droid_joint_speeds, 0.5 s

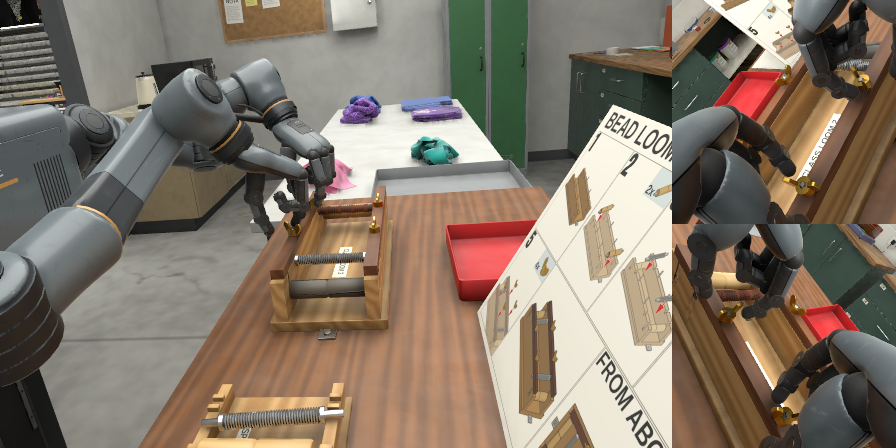R joints 63 44 -51 127 53 -88 56, 500 26 111, -1 -1 -100, 87 49 -1, 16, tips 17 24 123, 25 68 124, 6 44 74, -13 40 66. L joints 34 63 -20 132 66 -82 30, 519 161 111, 0 -1 -100, -86 51 0, 20, tips 17 -22 123, 26 -72 125, 6 -44 75, -13 -40 66. Torso joints 544. Camera 687 -702 370, -14 93 -34, 99 11 -10

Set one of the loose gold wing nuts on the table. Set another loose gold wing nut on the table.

[0.00, 0.02, 0.03, -0.13, 0.03, 0.07, -0.12, 0.92, 0.000, 0.008, 0.001, 0.001, -0.007, 0.001, 0.000, 0.000, 0.003, 0.000, 0.000, 0.003, 0.06, -0.04, -0.06, -0.05, -0.03, 0.00, 0.00, 0.89, -0.001, -0.009, 0.000, 0.000, 0.014, 0.000, 0.000, 0.001, 0.002, 0.000, 0.001, 0.002, 0.000]
